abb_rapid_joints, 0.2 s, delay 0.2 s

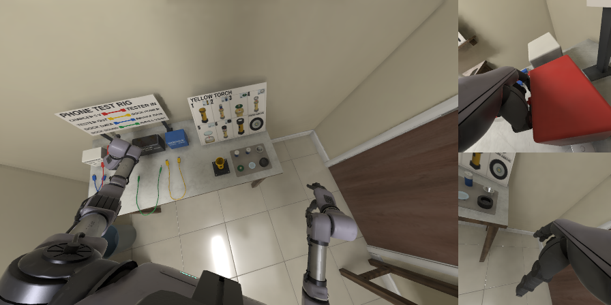R joints -18 15 121 10 -65 9, 383 -325 132, 0 0 -100, 100 0 0, 96, tips 15 -12 123, 26 105 124, 5 106 125, -16 106 122, -40 102 103. L joints 5 35 54 0 -79 127, 285 700 32, 7 11 -99, 70 -72 -3, 5, tips 13 -35 107, 22 -63 111, 5 -46 62, -12 -43 56, -28 -40 51. Torso joints 589. Base. Head 17 69. Camera 213 17 876, 35 11 -93, 30 -96 0
T_ROB_R: MoveAbsJ [-18.3,15.3,121.1,9.6,-65.2,8.6], vmax, fine, tool0;
T_ROB_R: g_MoveTo 96.0;
T_ROB_R: Set_thumb [15.0,-12.0,123.1];
T_ROB_R: Set_index [25.9,105.4,124.4];
T_ROB_R: Set_middle [5.0,106.2,125.3];
T_ROB_R: Set_ring [-16.1,106.2,121.7];
T_ROB_R: Set_little [-39.7,102.0,103.2];
T_ROB_L: MoveAbsJ [4.5,35.4,53.9,0.2,-78.8,127.2], vmax, fine, tool0;
T_ROB_L: g_MoveTo 4.7;
T_ROB_L: Set_thumb [12.6,-34.7,106.7];
T_ROB_L: Set_index [22.3,-63.1,110.6];
T_ROB_L: Set_middle [5.0,-45.6,62.4];
T_ROB_L: Set_ring [-11.8,-43.1,55.7];
T_ROB_L: Set_little [-27.7,-40.1,50.7];
Set_torso [589.1];
Set_base [0.0,0.0,0.0];
Set_head [17.2,68.6];

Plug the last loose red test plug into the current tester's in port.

T_ROB_R: MoveAbsJ [-18.3,15.2,121.2,9.5,-65.3,8.6], vmax, fine, tool0;
T_ROB_R: Set_thumb [15.0,-11.9,123.1];
T_ROB_L: MoveAbsJ [0.5,37.1,60.6,2.7,-82.3,128.4], vmax, fine, tool0;
T_ROB_L: g_MoveTo 11.4;
T_ROB_L: Set_thumb [14.4,-28.0,108.0];
T_ROB_L: Set_index [22.3,-66.0,109.7];
T_ROB_L: Set_middle [5.0,-43.9,69.4];
T_ROB_L: Set_ring [-11.8,-41.6,60.2];
T_ROB_L: Set_little [-26.7,-37.4,56.5];
Set_base [0.1,0.1,0.0];
